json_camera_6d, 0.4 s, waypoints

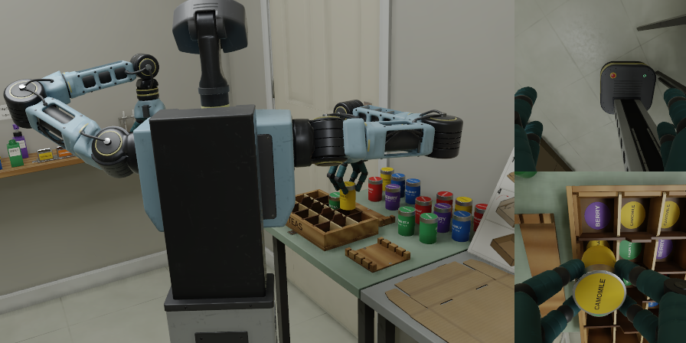R 264 45 1477, 3 95 31, -89 17 -43, 26, tips 19 -22 130, 19 21 130, -19 21 130, -19 -23 130. L -287 -71 1413, 7 95 31, 100 -5 -6, 112, tips 19 66 131, 19 -66 131, -19 -66 131, -19 66 131. Base. Camera 649, -7 -95 -31
{"right": {"position": [0.264, 0.045, 1.477], "rotation": [0.458, 0.263, -0.849, -0.888, 0.172, -0.426], "gripper": 0.026, "thumb": [0.019, -0.022, 0.130], "index": [0.019, 0.021, 0.130], "middle": [-0.019, 0.021, 0.130], "ring": [-0.019, -0.023, 0.130]}, "left": {"position": [-0.287, -0.071, 1.413], "rotation": [0.045, -0.314, 0.948, 0.997, -0.048, -0.064], "gripper": 0.112, "thumb": [0.019, 0.066, 0.131], "index": [0.019, -0.066, 0.131], "middle": [-0.019, -0.066, 0.131], "ring": [-0.019, 0.066, 0.131]}, "base": [0.000, 0.000, 0.000]}

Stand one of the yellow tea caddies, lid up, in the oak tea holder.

{"right": {"position": [0.266, 0.081, 1.489], "rotation": [0.458, 0.263, -0.849, -0.888, 0.172, -0.426], "gripper": 0.011, "thumb": [0.019, -0.013, 0.128], "index": [0.020, 0.007, 0.126], "middle": [-0.018, 0.007, 0.126], "ring": [-0.018, -0.007, 0.125]}, "left": {"position": [-0.287, -0.071, 1.413], "rotation": [0.045, -0.315, 0.948, 0.997, -0.049, -0.064], "gripper": 0.112, "thumb": [0.019, 0.066, 0.131], "index": [0.019, -0.066, 0.131], "middle": [-0.019, -0.066, 0.131], "ring": [-0.019, 0.066, 0.131]}, "base": [0.000, 0.000, 0.000]}
